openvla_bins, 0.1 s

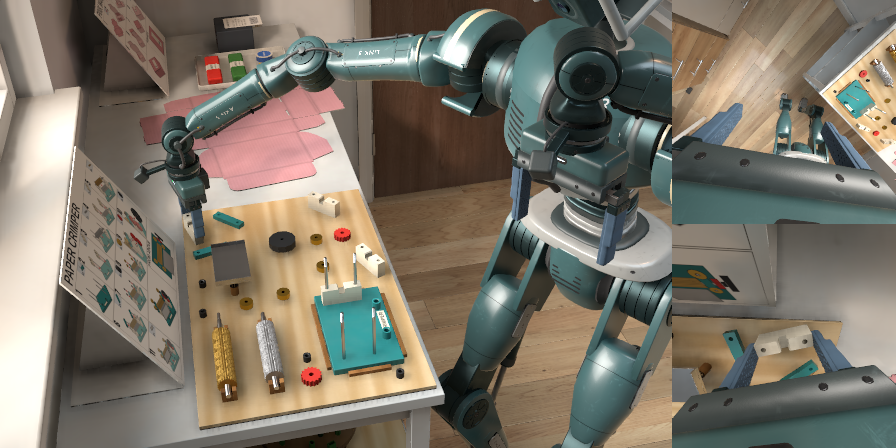R -302 -6 1776, 4 81 59, -45 -51 73, 73. L 262 7 978, 4 81 58, -66 -42 63, 110. Base. Camera 1065, -4 -81 -58

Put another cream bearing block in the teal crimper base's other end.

129 119 120 128 125 126 145 128 128 128 128 128 128 255 128 128 128
